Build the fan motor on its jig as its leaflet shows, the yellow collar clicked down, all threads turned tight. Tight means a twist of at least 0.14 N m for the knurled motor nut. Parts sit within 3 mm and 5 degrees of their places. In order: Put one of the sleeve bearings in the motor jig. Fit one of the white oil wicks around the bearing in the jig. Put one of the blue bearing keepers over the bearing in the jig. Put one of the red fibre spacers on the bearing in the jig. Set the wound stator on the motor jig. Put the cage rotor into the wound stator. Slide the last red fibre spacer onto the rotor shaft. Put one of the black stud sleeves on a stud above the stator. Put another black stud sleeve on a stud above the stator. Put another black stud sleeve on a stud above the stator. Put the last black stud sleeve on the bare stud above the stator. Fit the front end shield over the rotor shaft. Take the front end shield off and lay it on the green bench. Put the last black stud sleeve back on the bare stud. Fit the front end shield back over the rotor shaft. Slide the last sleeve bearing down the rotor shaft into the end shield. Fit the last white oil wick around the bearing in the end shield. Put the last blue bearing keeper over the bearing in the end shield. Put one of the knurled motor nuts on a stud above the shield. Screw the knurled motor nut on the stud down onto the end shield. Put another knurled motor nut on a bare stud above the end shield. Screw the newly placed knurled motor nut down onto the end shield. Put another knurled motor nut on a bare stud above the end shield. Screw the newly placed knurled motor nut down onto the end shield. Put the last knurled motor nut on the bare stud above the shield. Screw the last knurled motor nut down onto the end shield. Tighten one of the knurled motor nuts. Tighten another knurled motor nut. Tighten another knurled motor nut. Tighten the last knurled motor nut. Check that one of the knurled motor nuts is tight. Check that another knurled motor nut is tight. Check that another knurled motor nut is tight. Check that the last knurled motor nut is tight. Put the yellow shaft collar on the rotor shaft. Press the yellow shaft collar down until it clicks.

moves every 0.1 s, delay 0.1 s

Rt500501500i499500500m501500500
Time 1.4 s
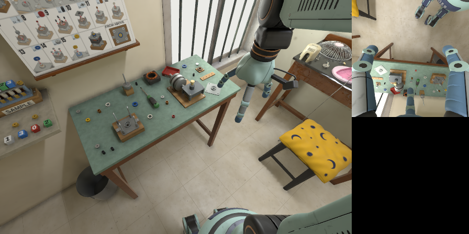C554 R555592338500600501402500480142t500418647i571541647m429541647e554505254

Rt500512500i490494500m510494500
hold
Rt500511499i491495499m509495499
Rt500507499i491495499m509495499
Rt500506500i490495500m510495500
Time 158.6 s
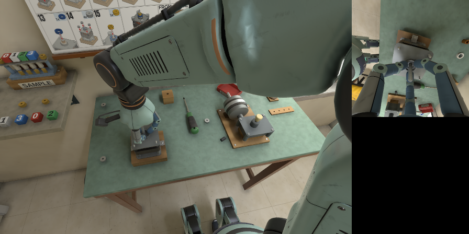C554 R479610317500600501507499600018t500485644i516508645m484508645e541510268

Rt500503498i492497496m507497496
R500501500t500494501i501502500m499502500
Rt500488502i507505501m494505501
Rt500487503i508506502m492506502
Rt500488502i508506502
Rt500496501i503503501m497502501
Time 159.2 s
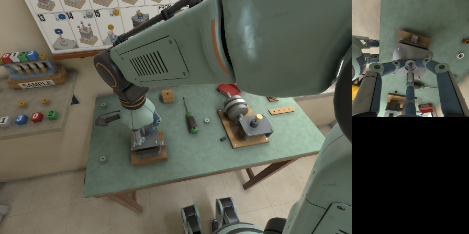C554 R479610317500600501507499600035t500474647i522512646m478512646e541510268

Rt500500499i501501500
Rt500502500
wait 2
R500501499t500497500i502501500m497501500
R500502499t500497500
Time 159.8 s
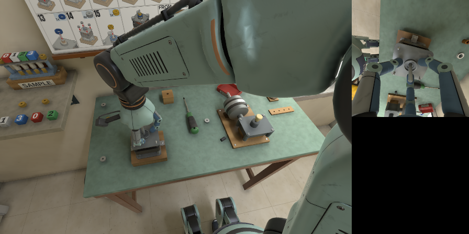C554 R479610316500600501507499600039t500472647i524514646m476514646e541510268

R500502500i502501500
R500502500m499501500
R500501502
R499501504
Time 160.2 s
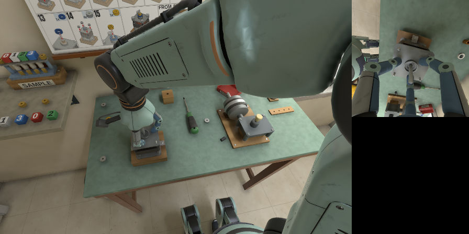C554 R479611317500600501507499600044t500470647i525515646m474515646e541510268

R499501504
Ri501500500
R501501496
R502501492
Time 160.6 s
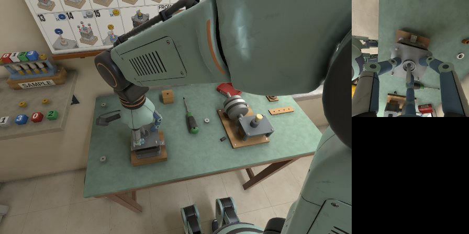C554 R479611317500600500507500600044t500470647i526515646m474515646e541511268

R502501492i501500501
hold
R497501501
R495501504
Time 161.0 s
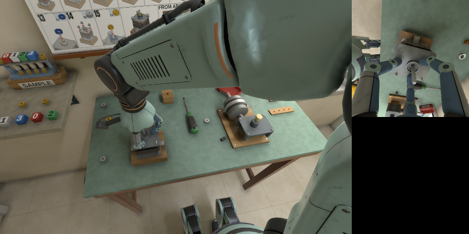C554 R479611315499600501507499600044t500470647i525515647m474515646e541510267

R495501503
R498501501
R504501501i502501501
R509501502i503501501
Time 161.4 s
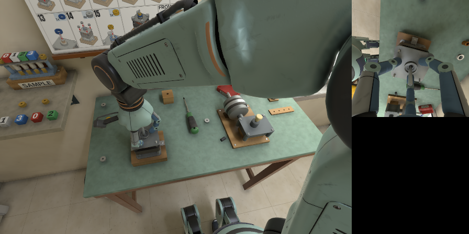C554 R478610316499600501507499600044t500470647i526514647m474515646e541510268

R508501501
Ri501502500
R499502500i500502500
R496503500i499502500
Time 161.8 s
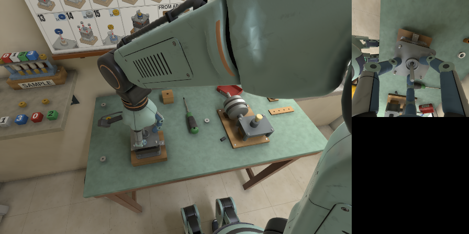C554 R480611316499600501507499600045t500470647i527514647m474515646e542510267

R496501500
R498500500
R499497500
R500495500
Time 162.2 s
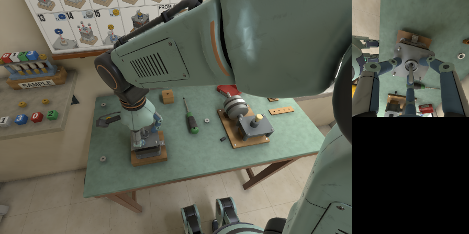C554 R479610316500600501507499600045t500470647i526516647m474515646e541510268

R500496500i500499500
hold
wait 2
R500501500
R500502500t500505500i495497500m504498500
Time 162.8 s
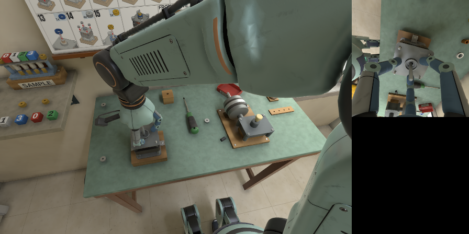C554 R479609316500600501507499600045t500470647i527515647m474515646e541510267

hold
Rt500505500i495497500m504498500
Rt500505500i495497500m504498500
Rt500505500i495497500m504498500
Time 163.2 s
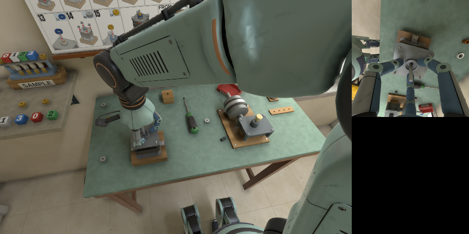C554 R479610316500600501507499600034t500476647i521512647m478513646e541510267

Rt500505500i495497500m504498500
Rt500505500i499500500m504497500
Rt500505500m504497500
Rt500500499m504497500
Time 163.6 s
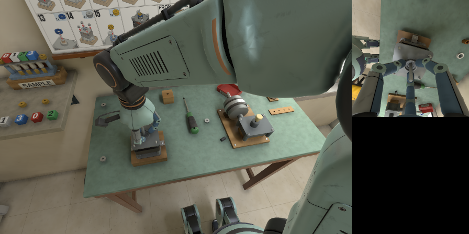C554 R479609316500600501507499600026t500481647i519511647m482511647e541510267

Rt500504498i492495497m505497498
Rt500505497i489493495m506497496
Ri490494496m505498497
Rt500504498m505497497
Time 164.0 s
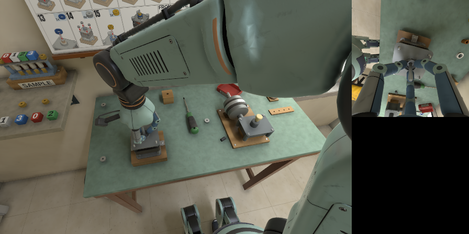C554 R479609317499600501507499600018t500485645i515509646m484509645e541510267

R501500499t500504499i492496497m506497497
R500499499i491495496m507496497
R500497499t500505498i490494495m508495496
R500494500t500506497i489494494m510495495
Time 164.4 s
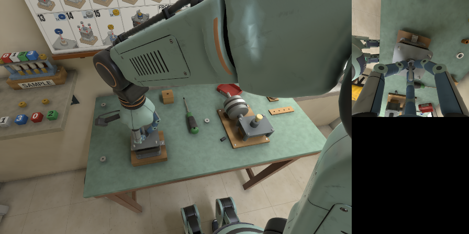C554 R479609316500600501507499600018t500485645i515509646m484509645e542510267

R500492500t500507497i488493494m511494495
R500492500t500508496i487492493m512493494
R500490500i486492492m513493493
R500488500t500507497i488493494m510494495
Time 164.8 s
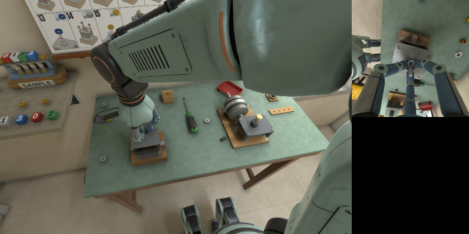C554 R479605316500600501507499600018t500485645i515508646m484509646e543510266

R500486500
R500484500t500505498i490495495m508496496
R500483500t500506497i489494494m510495495
R500482500t500508496i488493493m512495494
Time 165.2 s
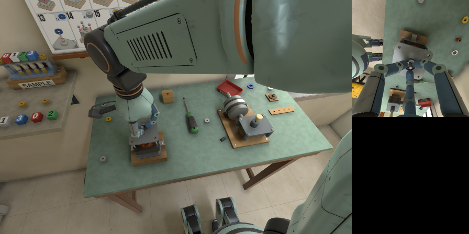C554 R479599316500600501507499600018t500485646i515508646m484508646e544509265

R500483500t500509495i486492492m513494493
R500486500
R500490500
R500494500
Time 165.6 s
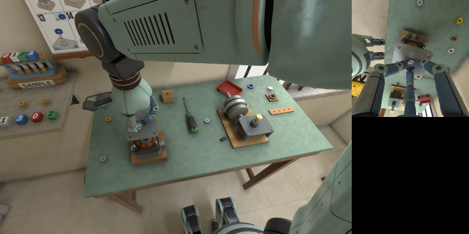C554 R479593316500600501507499600018t500485645i515508646m484508646e546508264

hold
R500499500
hold
hold
R503493500
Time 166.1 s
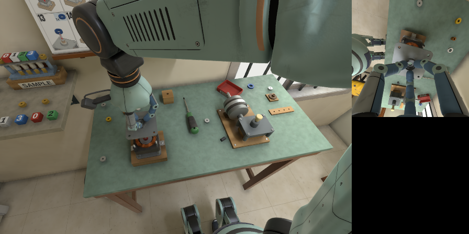C554 R479592316500600501507499600018t500485645i515508646m484508646e546508264

R508487499
R518490497
R528499495
R536515494
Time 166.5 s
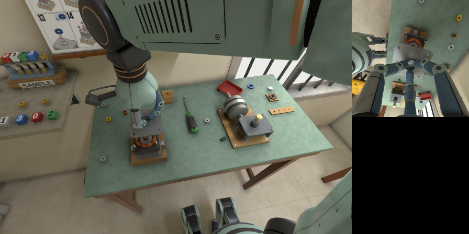C554 R486589315499600501507499600018t500485645i515508646m484508646e551507259

R540529494
R539540494
R535545494499500499500
R532550494
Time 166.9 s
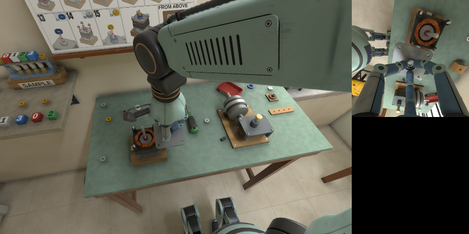C554 R503605313499600500507500600018t500485645i515508646m484508646e556506254

R528551495
R521548496
R514543497
R508534498
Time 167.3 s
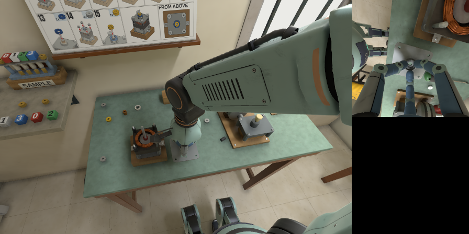C554 R512626311500600500507500600018t500485645i515508646m484508646e552507259

R503524499
R501516500
R500510500
R500507500
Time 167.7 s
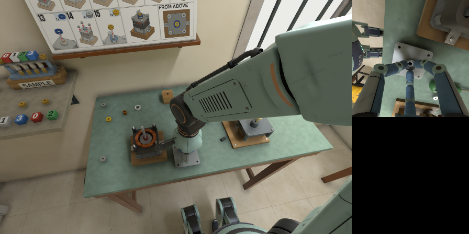C554 R513634311500600500507500600018t500485645i515508646m484508646e549508264

R500505500
R500504500
hold
R500501500
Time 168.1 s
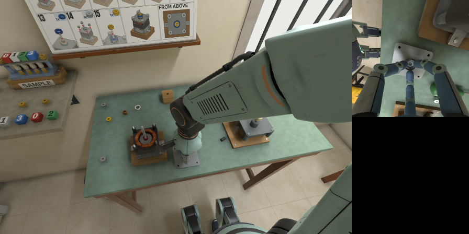C554 R513636311500600500507500600018t500485645i515508646m484508646e548509265

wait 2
Rt500507497i488493493m511495494
Rt500499499i497498497m504499497
Rt500490501i506504500m495504500
R500500500t500487502i509506501m492506501
Rt500488502i511507502m490506502
Rt500494501i506504501m494504501
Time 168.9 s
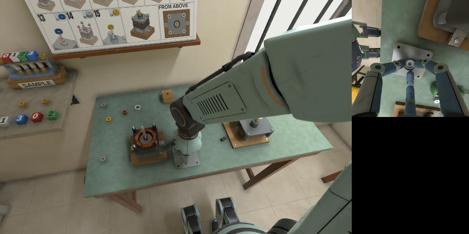C554 R513636311500600500507500600032t500475646i520512646m480512646e548509265

Ri503501500
hold
Rt500501500
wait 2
R501493500500501500500t500506500i496498500m504498500
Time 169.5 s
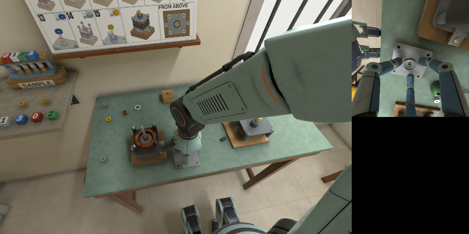C554 R513636311500600500507500600041t500472647i525514646m475514646e548509265

R505486502500503500500
R517486507500512500500t500506500i496498500m504498500
R529490513500522500500t500504500i496498500m504497500
R537492517500533500500i496498500m504497500
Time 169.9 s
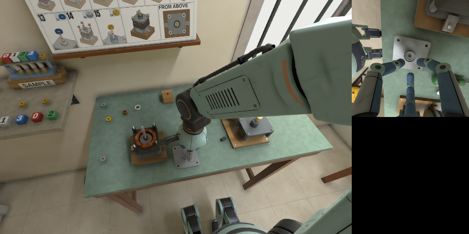C554 R520631314500600500524500597030t500479647i520512647m480512646e552507261

R541493518500541499500t500504499i496498499m504498499
R541495518500545499500t500510496i488493495m511494495
R541497518501545499500t500499500i499499500m501500500
R540498517501538499500t500497501
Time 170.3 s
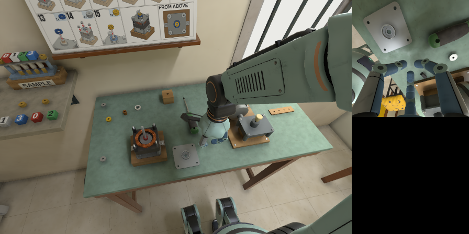C554 R538628322499600500578501563013t500486645i512507644m487508644e553507260

R537500516500530499500
R526505512500519499500i503502501
R514508507500510499500
R506506502
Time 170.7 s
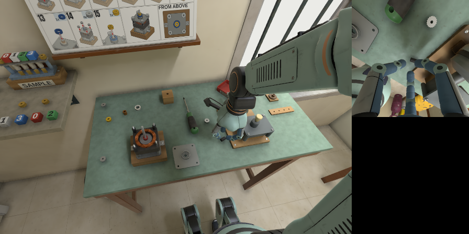C554 R549630327500600500593501536023t500481647i517510646m483510646e553508264

hold
R500501500
hold
R500501500
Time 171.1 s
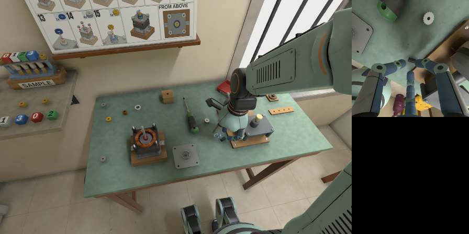C554 R550631327500600500594500535024t500481647i518510646m483510646e553508265

R500504499
R500508499
R500512500
R500513500
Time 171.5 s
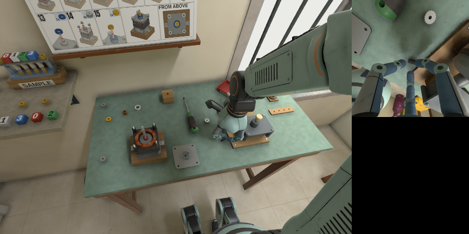C554 R550634327500600500593500535024t500481647i518510646m483510646e553509267

R500512500
R500510499
R500508500
R500506500
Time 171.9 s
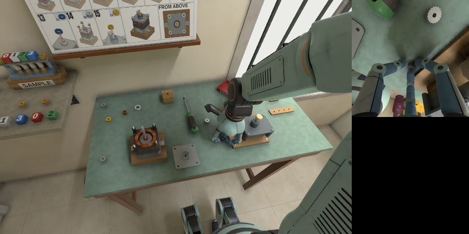C554 R550638327500600500593500535024t500481647i518510646m483510646e553510270

R500504500
Rt500499500
R500503500t500504500i497498500m503498500
hold
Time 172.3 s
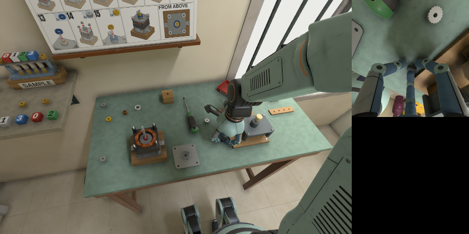C554 R550639327500600500593500536023t500481646i517510646m483510646e553510271

hold
Rt500504500i497498500m503498500
Rt500504500i497498500m503498500
Rt500505500m503498500
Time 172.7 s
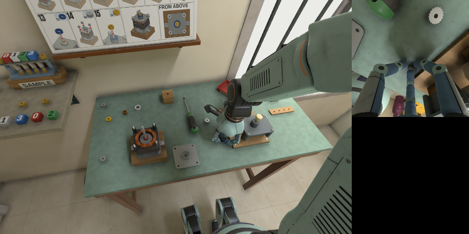C554 R550638327500600500593500536016t500484647i514508646m487508646e553510271

Rt500505500i496498500m504498500
Rt500505500i501500500m499500500
Rt500505500i501501500m499501500
Rt500502499i497499499m503499499
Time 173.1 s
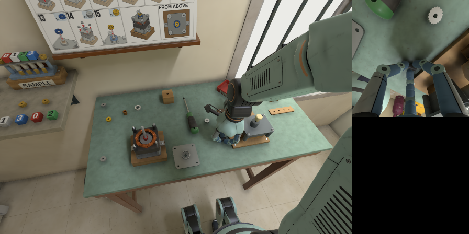C554 R550638327500600500593500535013t500488647i514508647m487507647e553510271

R501502500
R502499500t500501499i496498499m505498499
R501492500
R500485500
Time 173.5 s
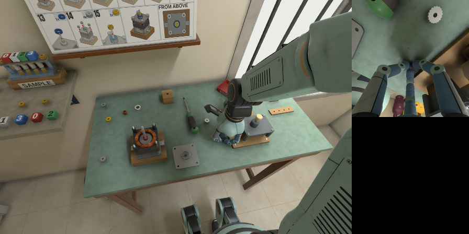C554 R550637327500600500593500535010t500489646i513507646m488506647e553510269

R500485500
hold
hold
hold
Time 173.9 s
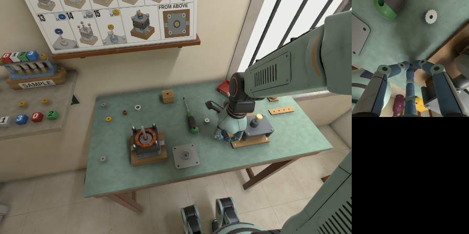C554 R550633327500600500593500535009t500489646i513507647m489506647e553509266

hold
R501490500500500501500
R503478499500500502500
R510464496499501506500
